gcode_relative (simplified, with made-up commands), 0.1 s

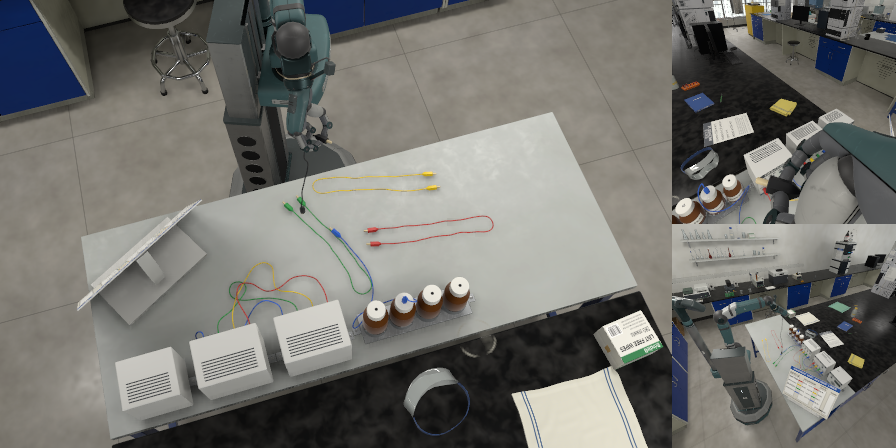R 207 -454 571, 58 -16 -80, -52 -82 -22, 2, tips 18 34 106, 20 57 108, 6 46 62. Base. Camera 350 -1264 1943, -6 41 -91, 100 9 -3

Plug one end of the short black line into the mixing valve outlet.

G91 G1 X0.0 Y0.0 Z0.0 A0.0 B0.0 C0.0 S0.0
